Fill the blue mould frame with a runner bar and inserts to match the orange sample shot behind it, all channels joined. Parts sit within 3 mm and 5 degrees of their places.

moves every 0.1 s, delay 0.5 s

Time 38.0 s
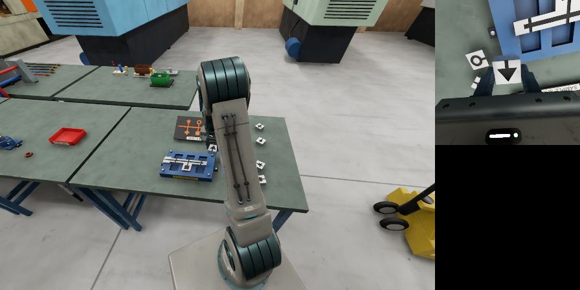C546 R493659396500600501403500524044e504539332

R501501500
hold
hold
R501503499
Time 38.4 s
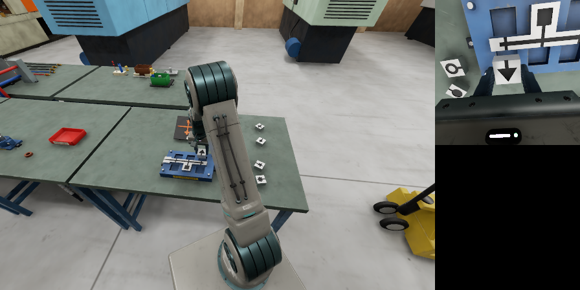C546 R481664393500600501401500513044e498542333

R501507498499499500500
R500511498
R500511499
R500511499
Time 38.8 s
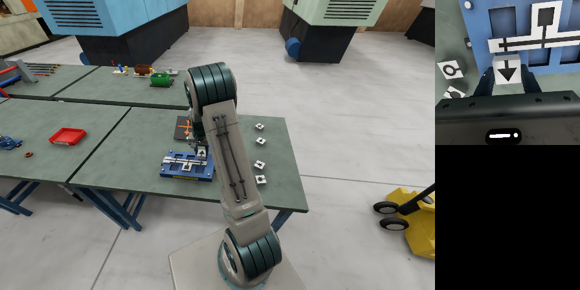C546 R481665393500600501401500513044e497543334

R500511499
R500510500
R500507500
R500503499
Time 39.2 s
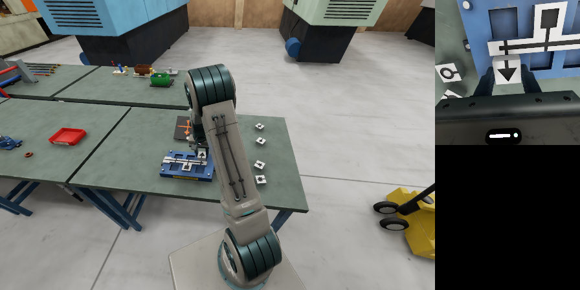C546 R481669393500600500401500512044e497544336

hold
hold
hold
R500500500500500500510
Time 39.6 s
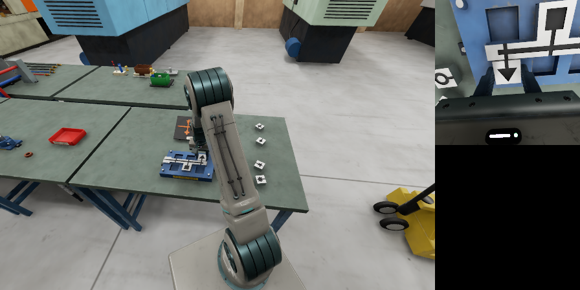C546 R481674392500600500401500512044e496547339

hold
hold
hold
R500495500
R500485500
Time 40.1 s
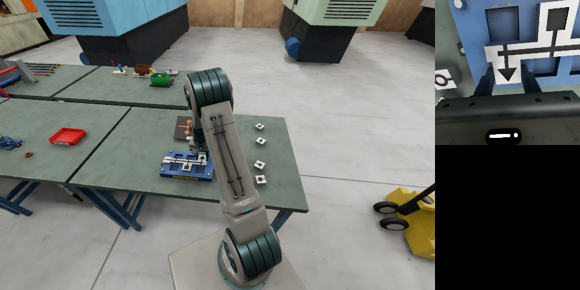C546 R481674392500600500401500513044e496547339

R509476496500505500500
R525473489500513500503
R541478483500521500506
R551487479500526500500
R556495477500529500503
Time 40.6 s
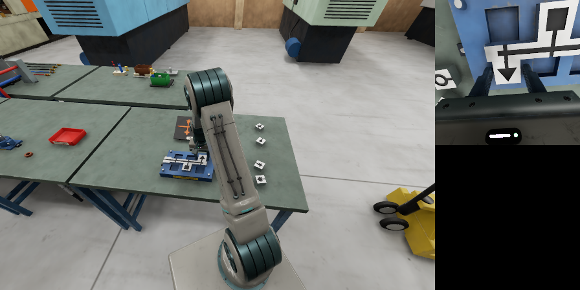C546 R481674392500600500401500513054e496547339

R558498477500530500500
R558499477500531500500
R558500476499531500500
R558501476499530500503
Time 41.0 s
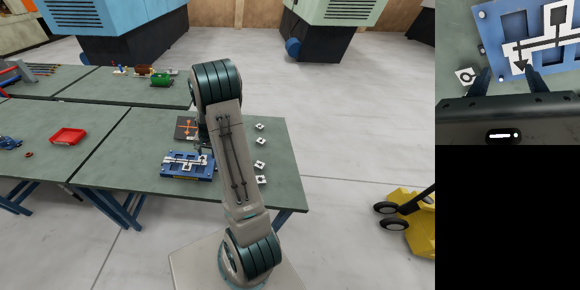C546 R490664389500600500404500529060e500539331

R558501476500530500500
R556502477500529500500
R553503478500527500500
R546506481500524499500
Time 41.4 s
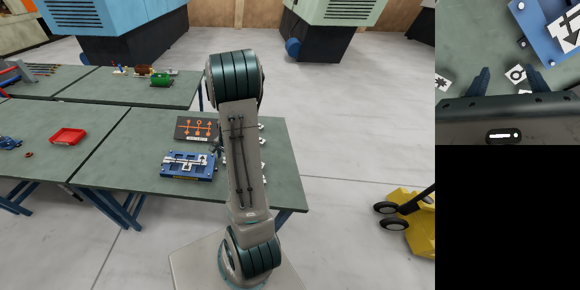C546 R514662379500600501426499567063e509534326

R536511485500518499500
R522514491499512500500
R510514496
R503510499
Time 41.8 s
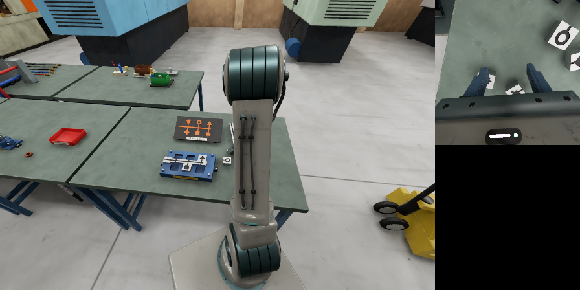C546 R538663369499600500462499592066e518532323

R500505499500500499500
hold
R500500500
hold
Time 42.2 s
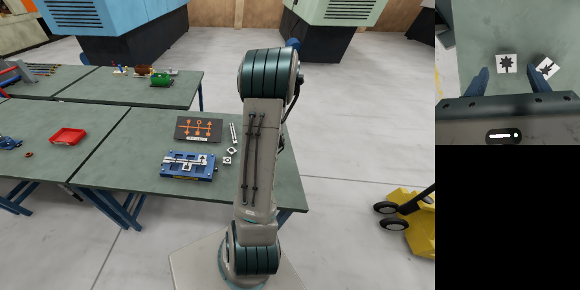C546 R553667362500600500489500599066e524533326

R501503500
R500510501
R500516501
R501520501
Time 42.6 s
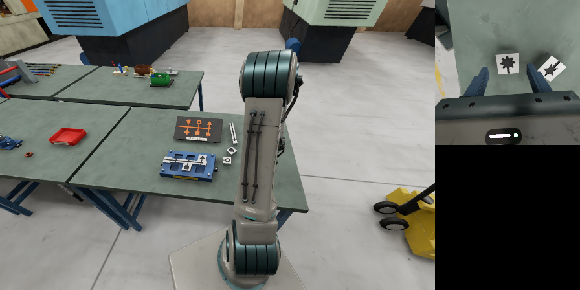C546 R554670362500600500490500600066e525535329

R501518500501501500500
R501513500
R500507500
hold
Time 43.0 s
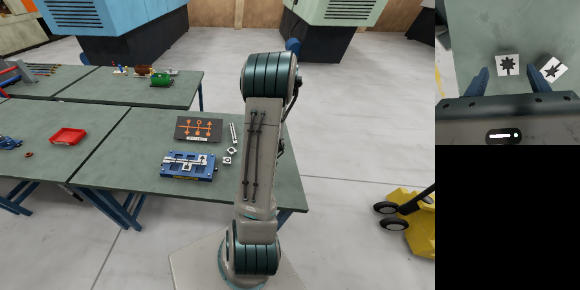C546 R554673362500600500490501600066e527537332

hold
R500500500500500500468
hold
hold
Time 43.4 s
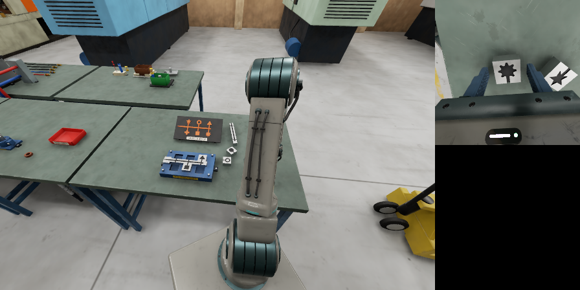C546 R554679362500600500491500600066e530540335

hold
hold
hold
R500488500
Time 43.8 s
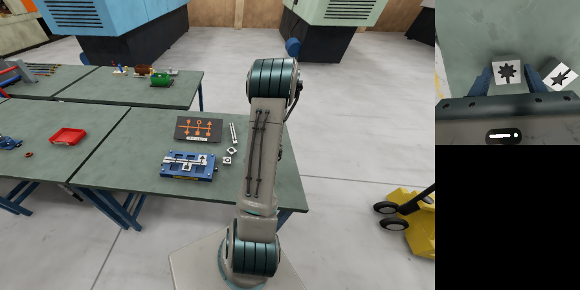C546 R554679362500600500491500600044e530540336

R498475500500499500500
R490461501500495500500
R479454503500490500500e480475462
R464460506500482500500e480479463
R450472509500475500500
R440485511500470500500
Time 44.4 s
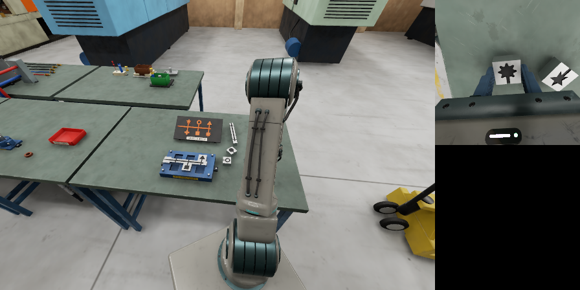C546 R554676362500600500491500600044e527538332

R436492512500468500500
R436496511500468500500
R436498511500468500500
R435500511500468501500
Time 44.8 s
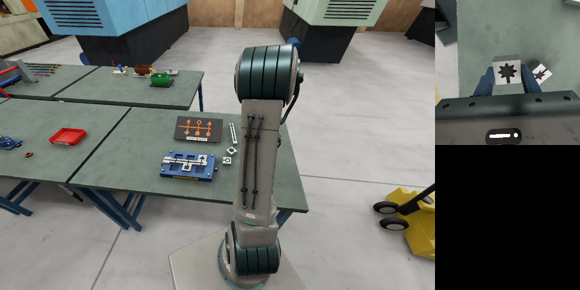C546 R546662364500600500476500597044e521530321

R436501511500468501500
R438502511500469500500
R442504510500471500500
R453508508500476501500
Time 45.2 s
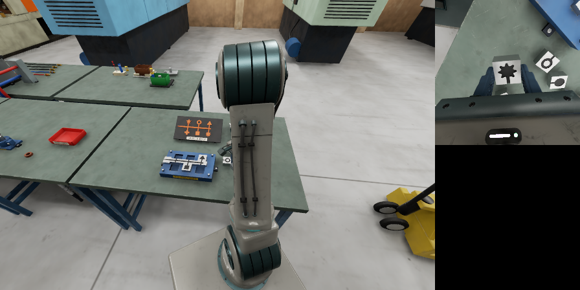C546 R517658369501600500432500573044e510529316

R466512506500483501500
R482513503500491501500
R493512501501497500500
R500506500
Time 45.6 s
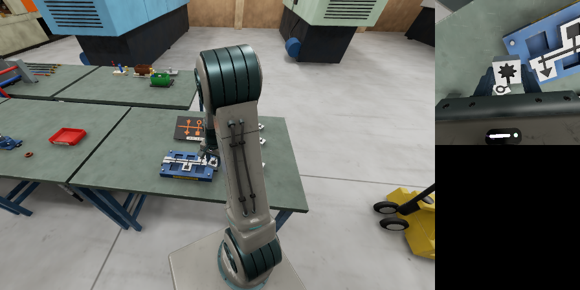C546 R493658373500600500408500539044e504531319

R501501500500500500500
hold
hold
R503500499
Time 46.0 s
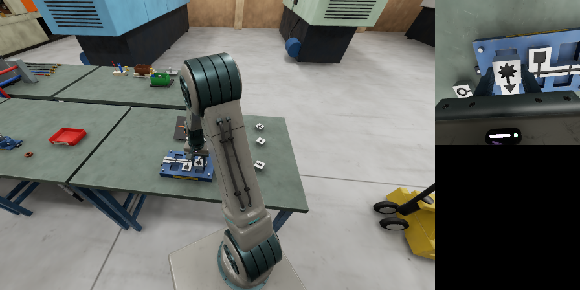C546 R478664375499600500401499513044e497536325

R504502498
R503504499
R501505500
R500508501
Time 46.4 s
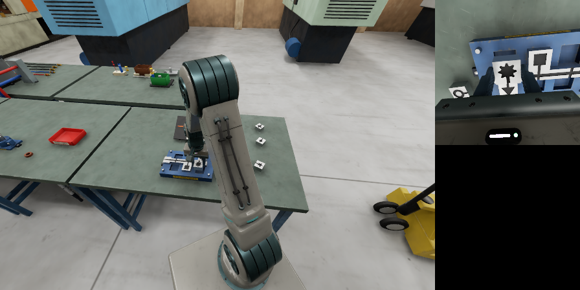C546 R478665376500600500401500513044e497537325

R500511501
R500511501
R500510500
R500509500
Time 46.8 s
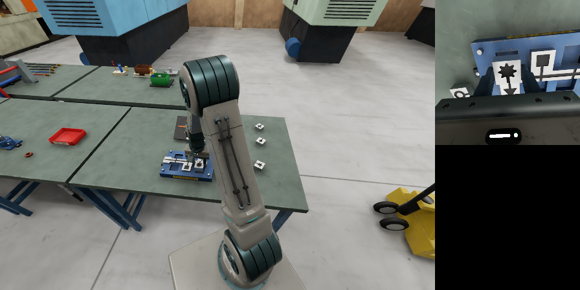C546 R479667375500600500401500513044e497537326

R500508500
R500504500
hold
hold
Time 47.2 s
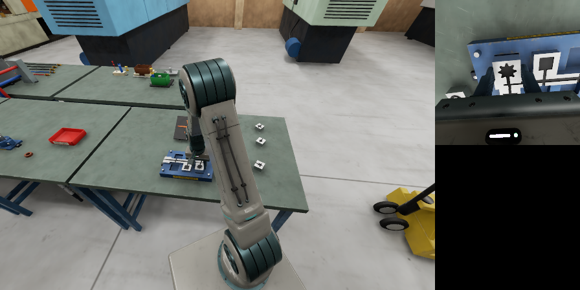C546 R479671375500600500401500513044e496539329

R501501500500500500510
hold
R500500500
hold
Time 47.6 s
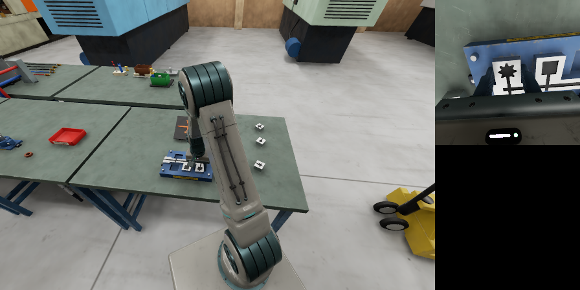C546 R479675375500600500401500513044e495541331

R500493500
R501481500
R508474503500509500504
R520475509500524500500
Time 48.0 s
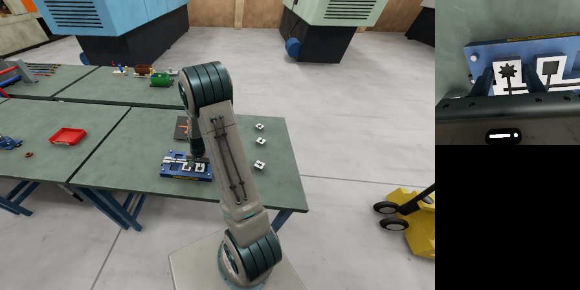C546 R479675376500600500401500513054e495541332

R531482515500537500505
R536491518500544500500
R538497518500546500500
R538500518500546500500
